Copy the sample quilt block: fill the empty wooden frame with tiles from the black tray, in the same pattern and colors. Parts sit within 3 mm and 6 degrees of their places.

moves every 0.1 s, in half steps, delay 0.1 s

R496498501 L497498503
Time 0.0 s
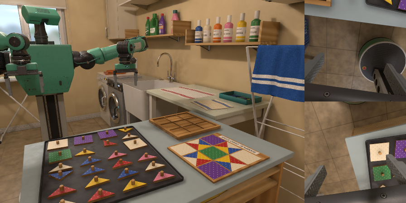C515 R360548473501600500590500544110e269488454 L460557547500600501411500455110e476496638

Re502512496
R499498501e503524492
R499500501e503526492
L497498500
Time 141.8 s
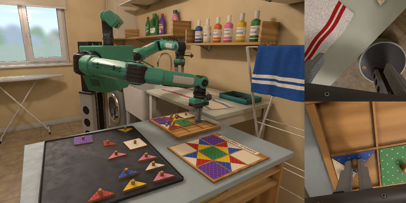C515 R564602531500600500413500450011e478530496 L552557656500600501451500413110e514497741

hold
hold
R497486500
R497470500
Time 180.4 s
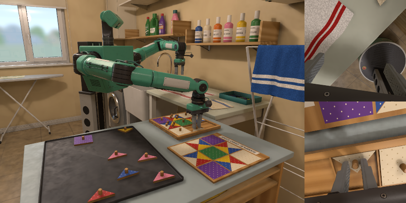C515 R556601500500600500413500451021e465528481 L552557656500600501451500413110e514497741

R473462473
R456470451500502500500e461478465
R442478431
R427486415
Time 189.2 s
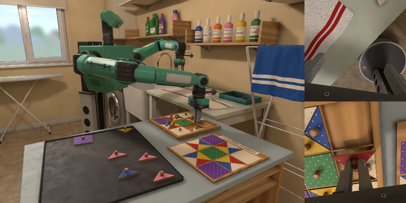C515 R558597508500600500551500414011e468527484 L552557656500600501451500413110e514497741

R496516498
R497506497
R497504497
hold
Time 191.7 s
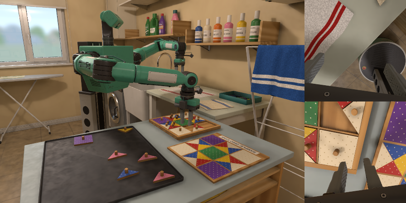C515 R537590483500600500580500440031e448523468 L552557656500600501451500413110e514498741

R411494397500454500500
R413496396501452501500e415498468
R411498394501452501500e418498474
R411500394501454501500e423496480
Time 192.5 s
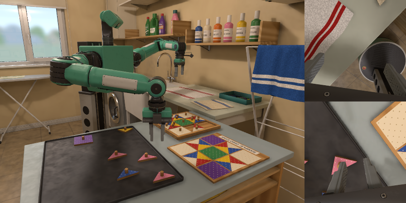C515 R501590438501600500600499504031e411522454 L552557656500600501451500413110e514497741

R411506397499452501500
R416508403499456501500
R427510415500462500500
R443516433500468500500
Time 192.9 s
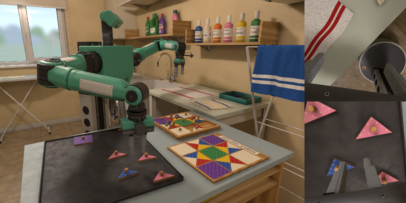C515 R483592417500600500593500536031e399524453 L552557656500600501451500413110e514497741

R456520451499476501500e496500498
R475522472499486501500e501502501
R489518488
R497514500
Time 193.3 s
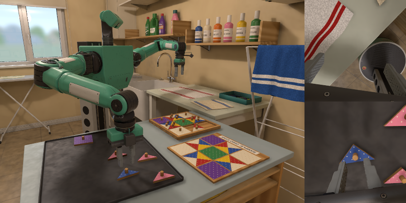C515 R476596408500600500587500549031e396525453 L552557656500600501451500413110e514497741

hold
hold
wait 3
R500496503
R501496504
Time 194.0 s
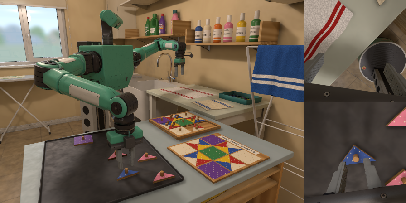C515 R476598408500600500587500549031e396526453 L552557656500600501451500413110e514497741

hold
hold
hold
R499514501
R499528501
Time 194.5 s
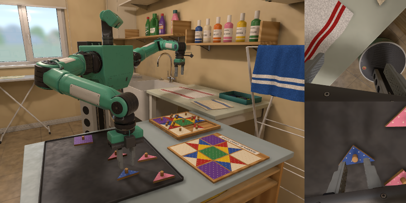C515 R476598408500600500587500549031e396526453 L552557656500600501451500413110e514497741

R499530501
R499520501500500500469
R499508501
R497502503
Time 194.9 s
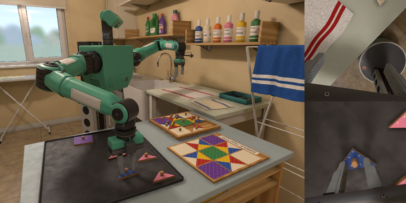C515 R476603408500600500587500549028e397528454 L552557656500600501451500413110e514497741

hold
R499494501
R499472501
R501448504
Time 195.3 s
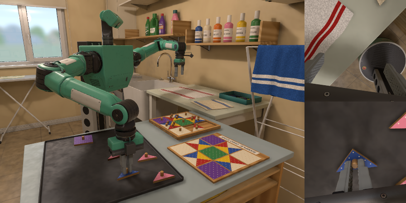C515 R476604408500600500587500549011e397528454 L552557656500600501451500413110e514497741

R509440516499506499500
R521448532500514500500
R539458553500526500500
R555470574500534500500
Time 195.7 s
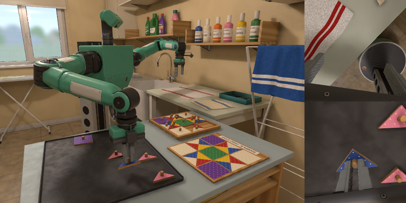C515 R478593411500600500589500545011e396525453 L551557656500600501451500413110e514497741

R570480593500542500500e538488501 Le502496496
R579486607500550500500e548488503
R583488611500554500500e558492505
R584492613500554500500e570496507
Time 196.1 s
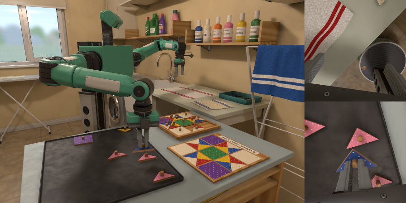C515 R492589429500600500599500517011e402522454 L552557656500600501451501413110e514497741

R583496611501552499500e573498510
R581496612501552499500e579500513
R581498612499554499500e583500518
R583498611499554499500e588500524
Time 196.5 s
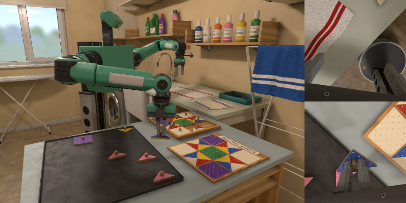C515 R510588452500600500598500479011e417521455 L552557656500600501451500413110e514497741

R583502611500554500500e595498531
R583502611500554500500
R583504611499552499500
R580504608500552497500
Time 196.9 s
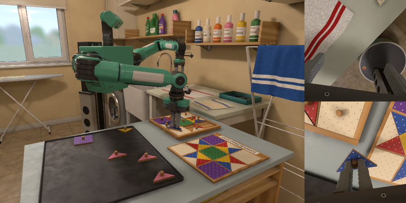C515 R527589476499600500582501443011e436521462 L552557656500600501451500413110e514498741

R571510598500548497500
R560514583499540499500
R545518562499530499500
R530518543501520499500
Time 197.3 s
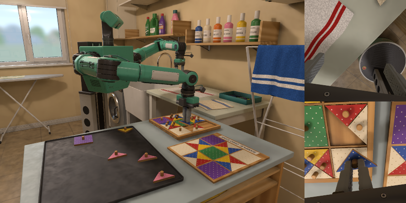C515 R543591497500600500558500419011e454523471 L552557656500600501451500413110e514498741

R513516521501512499500
R502512506
R496508498
R496502498
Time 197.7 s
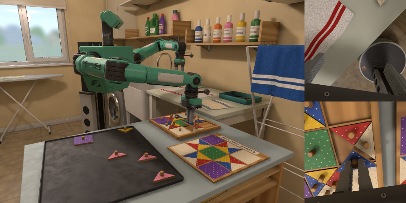C515 R547594503500600500550500413011e459525475 L552557656500600501451500413110e514498741

hold
hold
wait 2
R497498497
hold
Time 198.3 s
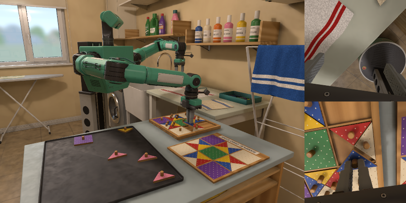C515 R547595502500600500550500413011e459525475 L552557656500600501451500413110e514498741

R496498498
hold
hold
R494514500
R492528500
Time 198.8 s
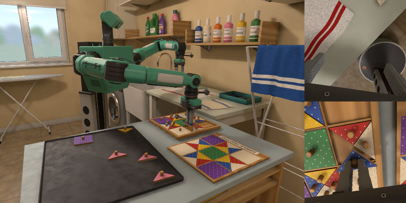C515 R547595502500600500550500413011e458525475 L552557656500600501451500413110e514498741

R493528498
R496516498
R499508499
R500502500
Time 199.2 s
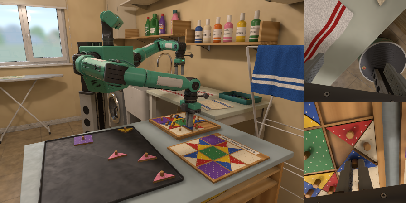C515 R546600502500600500550500413011e458528475 L552557656500600501451500413110e514498741

R500502500
R499504499
R497506497
R495508497
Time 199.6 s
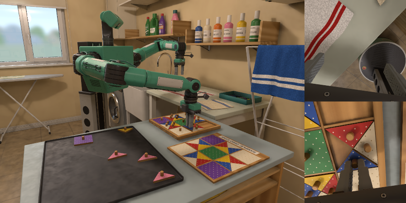C515 R547601502500600500550500413011e459528475 L552557656500600501451500413110e514498741

hold
hold
hold
R496500498499500501510
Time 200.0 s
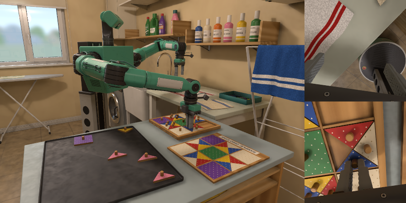C515 R547602502501600500550500413011e458529475 L552557656500600501451500413110e514498741

hold
hold
hold
R497488500
R497470500
